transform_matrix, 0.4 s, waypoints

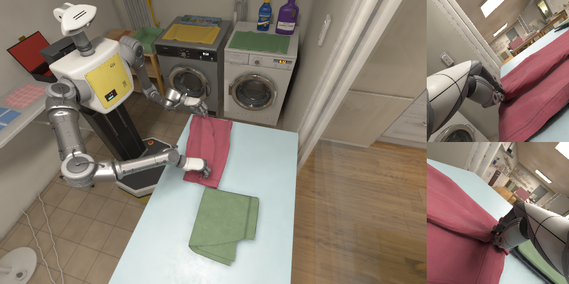R 706 -114 39, 25 11 -96, 88 39 27, 0, tips 17 40 135, 26 55 136, 5 57 137, -12 52 132. L 507 246 46, 52 11 -85, -83 -17 -53, 0, tips 17 -42 134, 25 -55 136, 4 -53 135, -11 -51 132. Base. Camera 1019 -543 986, -30 53 -80, 89 45 -4
right matrix: -0.406 0.880 0.246 0.706 0.914 0.391 0.109 -0.114 0.000 0.269 -0.963 0.039; gripper: 0.000; thumb: 0.017 0.040 0.135; index: 0.026 0.055 0.136; middle: 0.005 0.057 0.137; ring: -0.012 0.052 0.132
left matrix: 0.199 -0.832 0.518 0.507 -0.980 -0.168 0.108 0.246 -0.003 -0.529 -0.848 0.046; gripper: 0.000; thumb: 0.017 -0.042 0.134; index: 0.025 -0.055 0.136; middle: 0.004 -0.053 0.135; ring: -0.011 -0.051 0.132
base: 0.000 0.000 0.000

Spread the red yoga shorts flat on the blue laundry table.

right matrix: -0.408 0.879 0.247 0.701 0.913 0.392 0.112 -0.115 0.002 0.271 -0.963 0.036; thumb: 0.021 0.078 0.115; index: 0.019 0.034 0.125; middle: 0.005 0.042 0.129; ring: -0.012 0.051 0.132
left matrix: 0.200 -0.829 0.523 0.500 -0.980 -0.170 0.106 0.245 0.001 -0.533 -0.846 0.036; thumb: 0.021 -0.079 0.115; index: 0.020 -0.033 0.126; middle: 0.005 -0.043 0.130
